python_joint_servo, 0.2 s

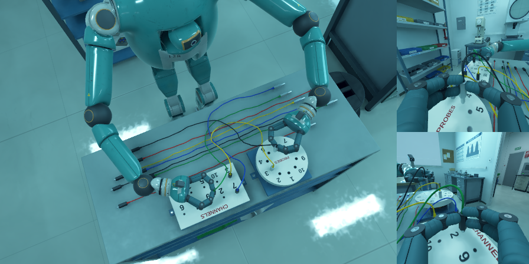R joints 62 41 -37 58 141 -45 -2, 688 -105 124, 45 89 -12, 89 -44 7, 4, tips 0 -12 130, 12 7 130, -12 11 131. L joints 56 53 -37 76 141 -40 5, 637 136 157, 42 -89 -14, -91 -42 -9, 4, tips 0 12 130, 12 -7 130, -12 -12 132. Torso joints 457. Base. Camera 863 -158 1121, -37 8 -93, 37 93 -7
right.servo_j([1.078, 0.710, -0.641, 1.005, 2.458, -0.777, -0.036])
right.gripper.move(0.004)
right.move_thumb(0.000, -0.012, 0.130)
right.move_index(0.012, 0.007, 0.130)
right.move_middle(-0.012, 0.011, 0.131)
left.servo_j([0.974, 0.925, -0.639, 1.335, 2.463, -0.706, 0.088])
left.gripper.move(0.004)
left.move_thumb(0.000, 0.012, 0.130)
left.move_index(0.012, -0.007, 0.130)
left.move_middle(-0.012, -0.012, 0.132)
torso.move(0.457)
base.move(0.000, 0.000, 0.000)

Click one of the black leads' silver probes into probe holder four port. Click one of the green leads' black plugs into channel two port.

right.servo_j([1.087, 0.569, -0.546, 0.853, 2.417, -0.819, -0.124])
right.gripper.move(0.000)
right.move_thumb(0.000, 0.000, 0.123)
right.move_index(0.012, 0.000, 0.126)
right.move_middle(-0.012, -0.001, 0.125)
left.servo_j([0.966, 0.811, -0.596, 1.255, 2.427, -0.714, 0.044])
left.gripper.move(0.000)
left.move_thumb(0.000, 0.000, 0.122)
left.move_index(0.012, 0.000, 0.125)
left.move_middle(-0.012, 0.000, 0.125)
